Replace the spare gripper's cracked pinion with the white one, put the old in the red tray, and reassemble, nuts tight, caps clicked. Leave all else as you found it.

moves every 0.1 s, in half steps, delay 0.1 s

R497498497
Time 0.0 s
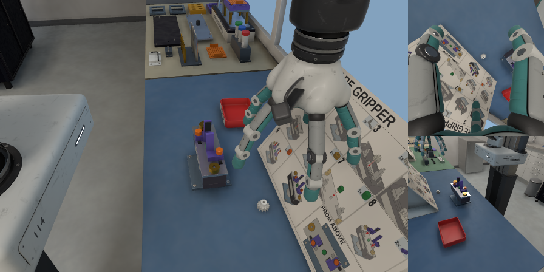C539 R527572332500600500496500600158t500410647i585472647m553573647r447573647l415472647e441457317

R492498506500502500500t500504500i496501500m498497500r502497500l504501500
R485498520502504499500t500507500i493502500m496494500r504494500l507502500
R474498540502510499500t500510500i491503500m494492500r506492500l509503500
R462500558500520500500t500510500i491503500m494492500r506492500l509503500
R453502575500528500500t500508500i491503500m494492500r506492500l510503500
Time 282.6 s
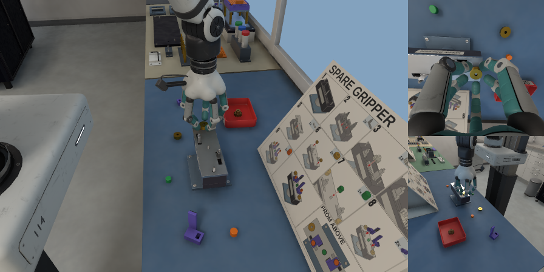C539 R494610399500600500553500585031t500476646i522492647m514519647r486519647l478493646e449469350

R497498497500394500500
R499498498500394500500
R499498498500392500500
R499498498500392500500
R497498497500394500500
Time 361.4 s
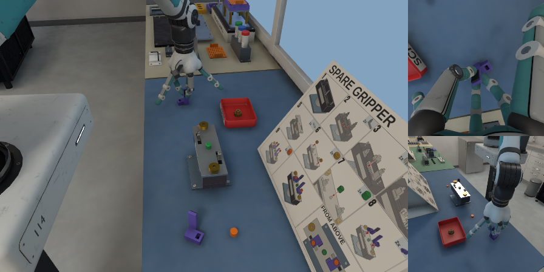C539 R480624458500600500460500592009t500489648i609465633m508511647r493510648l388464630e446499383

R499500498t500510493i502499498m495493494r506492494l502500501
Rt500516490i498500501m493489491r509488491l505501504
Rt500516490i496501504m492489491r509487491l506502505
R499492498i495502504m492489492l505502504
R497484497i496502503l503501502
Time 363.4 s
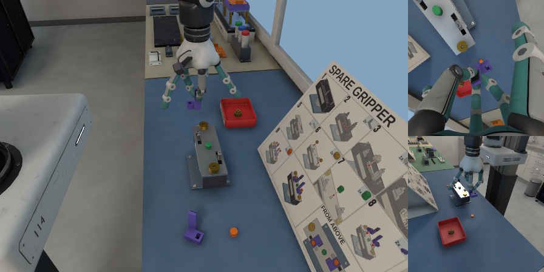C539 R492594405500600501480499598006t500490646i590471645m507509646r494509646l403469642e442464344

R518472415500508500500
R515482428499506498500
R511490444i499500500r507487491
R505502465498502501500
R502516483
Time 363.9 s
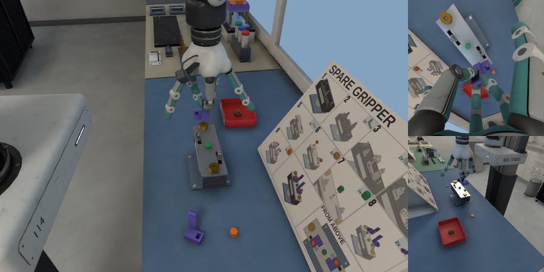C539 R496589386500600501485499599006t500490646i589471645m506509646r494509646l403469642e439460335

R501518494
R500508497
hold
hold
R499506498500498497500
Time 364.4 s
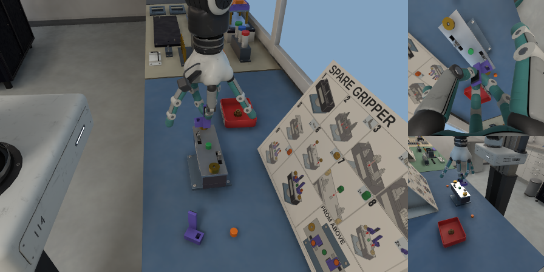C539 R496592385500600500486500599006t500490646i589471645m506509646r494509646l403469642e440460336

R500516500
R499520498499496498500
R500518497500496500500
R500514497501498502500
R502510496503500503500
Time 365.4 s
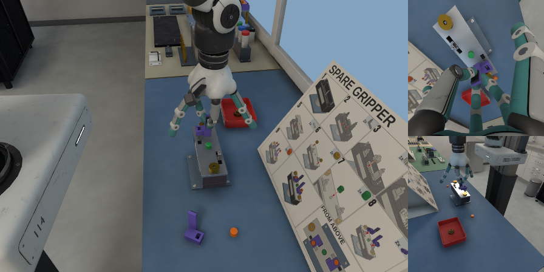C539 R498599385495600504483496598006t500490646i589471645m506509646r494509646l402469642e446463338

hold
R497500500
R496500501
hold
R496500498
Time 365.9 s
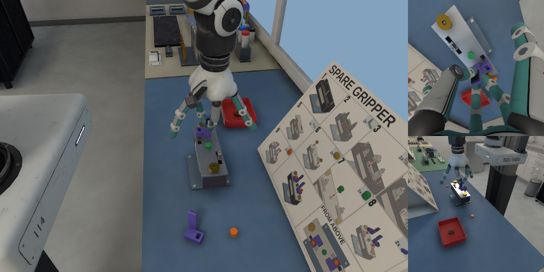C539 R497600385495600504483495598006t500490646i589471645m506509646r494509646l402469642e446463338

R496500498500500497500
R497500500499500496500t500516490m493489492r506487492
R497500500496500495500
R497500500495500494500
hold
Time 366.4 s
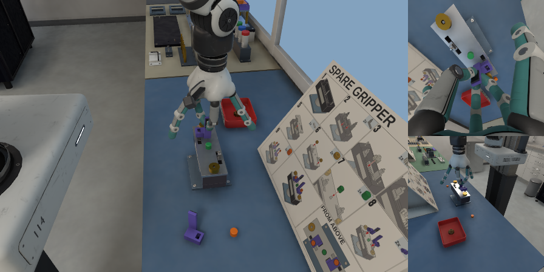C539 R497601385498600502483498599006t500490646i589471645m506509646r493509646l402469642e445463339

hold
hold
R496502498499500498500
R494506499497500497500
R497510500497500497500
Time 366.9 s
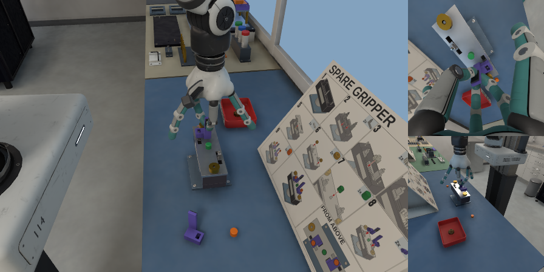C539 R497601385500600501483499599006t500490646i589471645m506509646r493509646l402469642e445463340

R499510498
hold
hold
hold
Rt500508495m496494496r503493496l499500499
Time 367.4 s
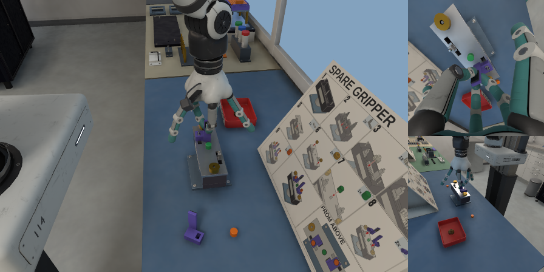C539 R497603386501600500483500599006t500490646i589471645m506509646r493509646l402469642e446464341

Rt500501500m500499500r500499500l499500500
Rt500499500m500501500r500501500
Rm501501500r500501500
Rt500500499r499501499
Rt500499499i502500499m501501499
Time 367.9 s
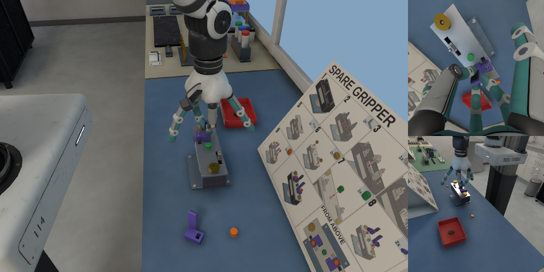C539 R497603386501600500483500599010t500488647i589471645m507511646r493510647l402469641e446464341

Rt500495499i503499499m503504499r496504499
Rt500490500i512496493m506508500r494508500l492497494
Rt500493501i513496492m505506501r496506501l490496492
Ri513496491m502503501l491497493
R499490498i511496492l492497493
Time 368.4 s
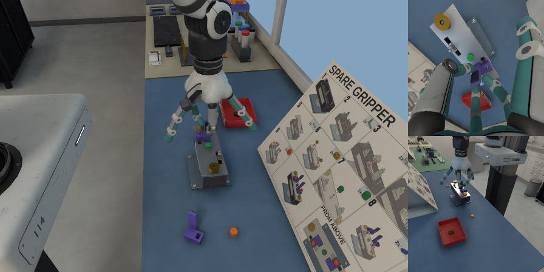C539 R497603385501600500483500599026t500479647i601467638m512517646r488516647l395466636e446464341

R499476498i509497493l494498495
R497464497i506498495
R497456497
R497456490501502502500i502499498
R496460477501506502500
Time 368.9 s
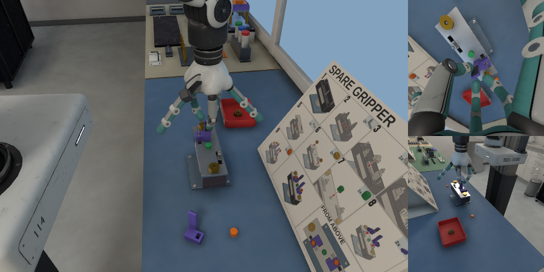C539 R497596385501600500483500599026t500479647i612464630m512517646r487517647l388463630e441461336

R493472454500512500500i501500499
R487492428500518500500
R484510409500526500500
R485524401500532500500
R484534399500536500500
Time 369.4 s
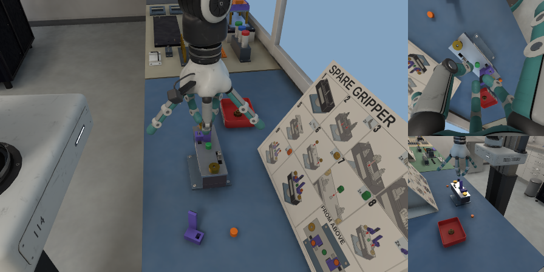C539 R494593369500600501500499600026t500479647i613464629m512517646r487517647l388463630e435457327

R484542399500536500500
R483546402497534500500
R484548406497532500500
R486548421500526500500
R489546437500520500500
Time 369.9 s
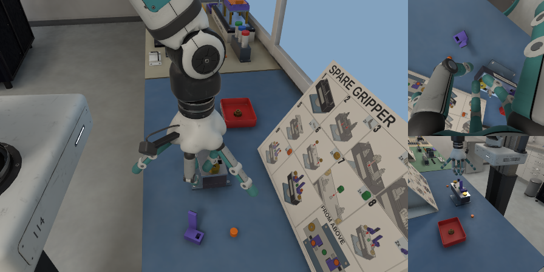C539 R490605343500600501531499595026t500479647i613464629m512517646r487517647l388463630e439457322

R493540457499512498500
R496534477
R498522491
R499508498500500500500
hold
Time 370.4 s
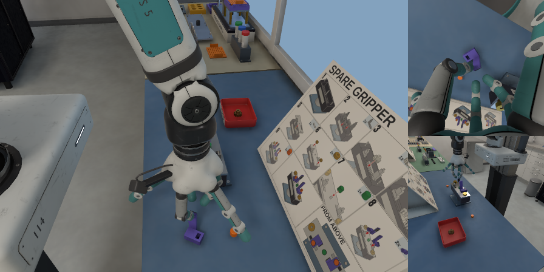C539 R489614336500600500538499593026t500479647i613464629m512517646r487517647l388463630e446460322

hold
R497510497500504500500
R496520498500508500500
R494526499500510500500
R494526499500508500500
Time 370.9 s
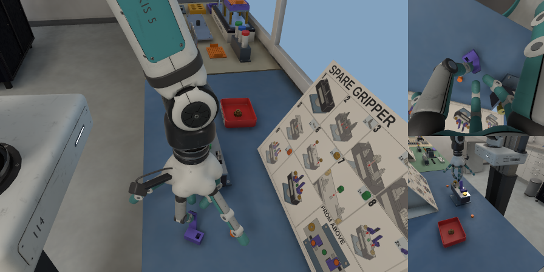C539 R489617336500600500542500591026t500479647i613464629m512517646r487517647l388463630e450462324

R496526498500506500500
R497524497
R497518497
R499512498
hold
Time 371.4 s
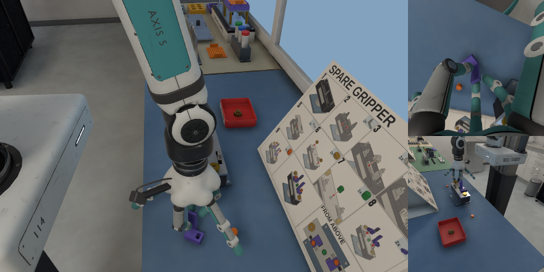C539 R488624336500600500545500589026t500479647i613464629m512517646r487517647l388463630e456465326

hold
hold
Rt500503500m500499501r502498500
Rt500506500m498496501r504495500
Rm497496500
Rt500506499m496495499r504495499
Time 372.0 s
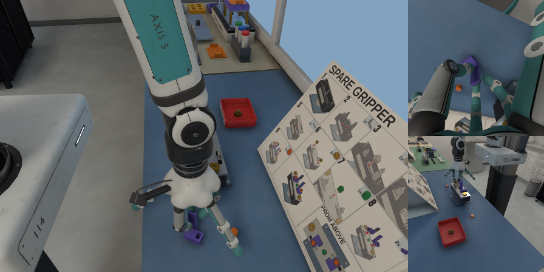C539 R488624336500600500545500589020t500483647i613464629m511516647r490514647l388463630e456465326

Rt500506499m496495499r504495499
Rt500505500m497496500r503495500
Rt500504500m497496500r503496500
Rt500499500m498497500r500500499
Rt500506496i499500501m497495496r504495496
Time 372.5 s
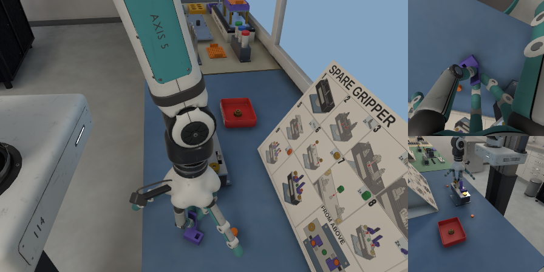C539 R488624336500600500545500589009t500488647i613464629m507511648r493510648l388463630e456465326

Rt500513492i495502504m494491493r507490493l503501503
Rt500517489i494502505m492489491r509487491l507502506
R500490497t500516490i494502505l507502506
R500478500500498500500i494502505l507502505
R499464508500494500500i494502505l506502505
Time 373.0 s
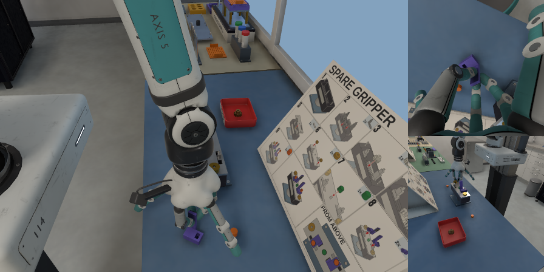C539 R488623336500600500545500589006t500490646i606466634m507509646r494509646l394465635e454464325

R502452522500490500500i494502504l506502504
R509438539500482500500i494502504l506502504
R513426557500472500500i493502504l503501502
R515420568500464500500i493502504
R516420572500460500500i493502504
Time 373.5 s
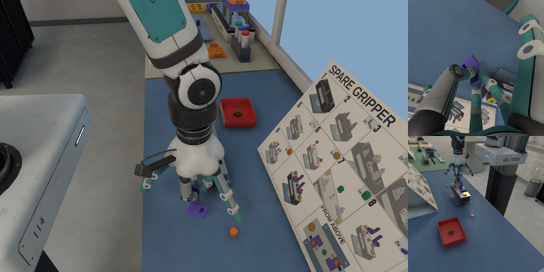C539 R491607346501600500529500596006t500490646i597469641m507509646r494509646l405469643e440458324

R517424577501458502500i494502503
R519430578501460502500
R519442576500466500500
R518456568500474500500
R512482552501482502500
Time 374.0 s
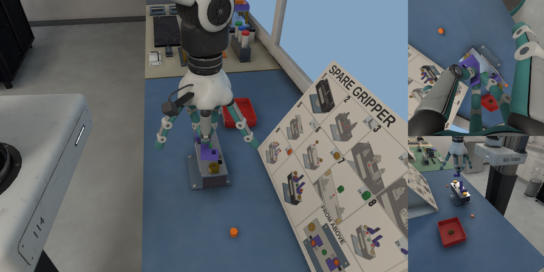C539 R496589367501600499494501600006t500490646i590471644m507509646r494509646l404468642e434457327

R508504535503488500500
R504520517
R501526504500498500500
R499518498
R499506498
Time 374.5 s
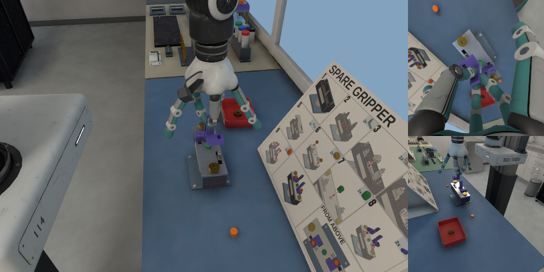C539 R498592374500600499486501599006t500490646i590471644m507509646r494509646l404468642e439459331

R497500497502500499500
R497498497
hold
R499500498
R499508498
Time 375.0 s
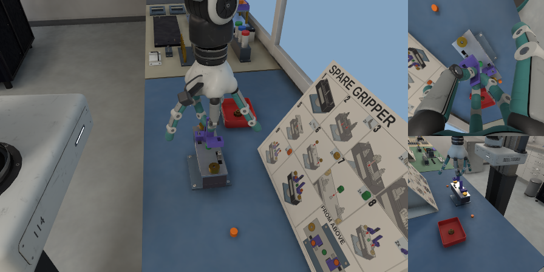C539 R498593374500600500486500599006t500490646i590471644m507509646r494509646l403468642e439459331

R499514498500498500500
R499518498500496500500
R499518498
R497514497499498498500i499500501r507487492
R496510498498498494500
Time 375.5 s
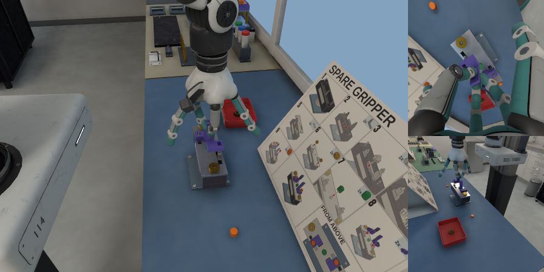C539 R498597374500600500484500599006t500490646i590471644m507509646r494509646l403468642e442460333

R496508501496500493500
R494508502496500493500
R494506502495500494500
R494506499496500495500
hold
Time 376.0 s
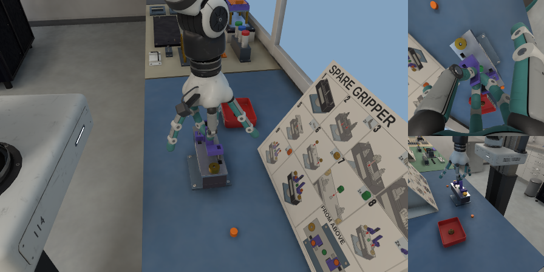C539 R497600375506600496484505599006t500490646i589471645m507509646r494509647l403468642e441460335

R497502497
R500500497
R500502497
R501500494
R501500494
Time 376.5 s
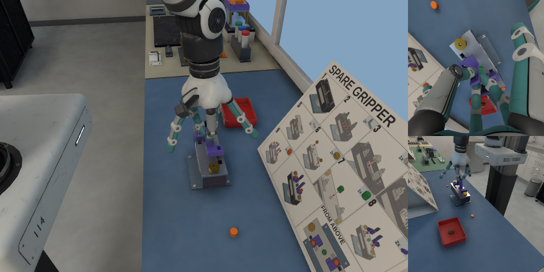C539 R497601375506600496484505599006t500490646i589471645m507509646r494509647l403468642e442461335

R502500496501500502500
R500500497503500503500
R500500497505500506500
R500500497505500506500
hold
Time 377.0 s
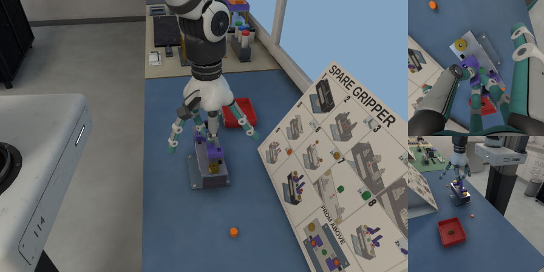C539 R497601374503600498484502599006t500490646i589471645m507509646r494509647l403468642e443461335

hold
hold
R500502497501500502500
R500506497503500503500
R499510496503500503500
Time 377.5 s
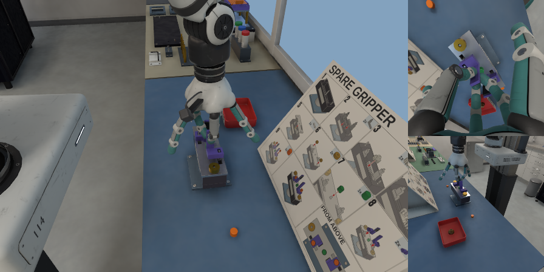C539 R498602374501600499484501599006t500490646i589471645m506509646r494509647l403468642e444462335

R497510497
hold
hold
hold
Rt500512493m494492494r505490493l498500499
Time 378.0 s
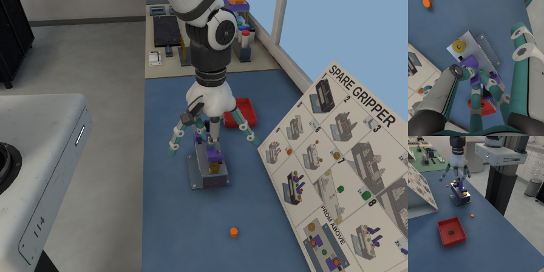C539 R498604374501600500484500599006t500490646i589471645m507509646r494509647l403468642e445462336

Rt500504498m498497498r502496498l499500500
Rt500499500m500501500r500501500
hold
Rm500500499r499500500l501500500
Rt500499500m500500499r499500500l501500501
Rt500497500i502500499m502502500r498502500l499499499
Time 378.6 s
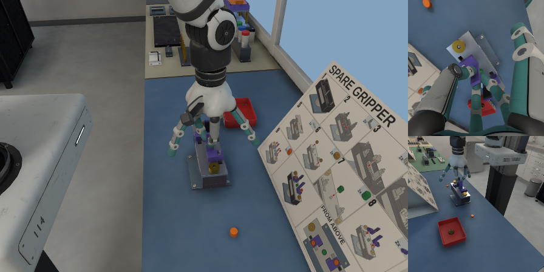C539 R498604374500600500484500599009t500488646i589471645m507511646r493510647l403469642e445462336

Rt500492499i509497495m505506500r495507499l495498497
Rt500492500i513496492r495507500l490497492
Ri515495491r496505500l490497493
Rt500498501i514495490m501502501l491497493
Ri510497492r500501500l493498494
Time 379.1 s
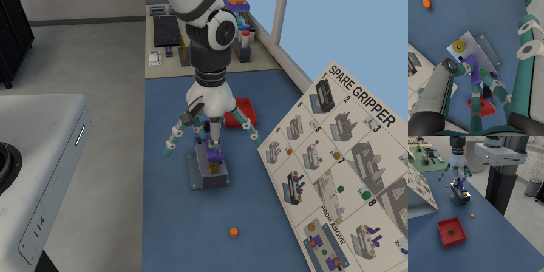C539 R498604374500600500484500599025t500479646i604466637m512516646r488517647l394465635e445462336

R499496498i506498495
R499484498i503499497l497499497
R499470498i504499496
R497460497i503499497
R499456498i503499497l497499497
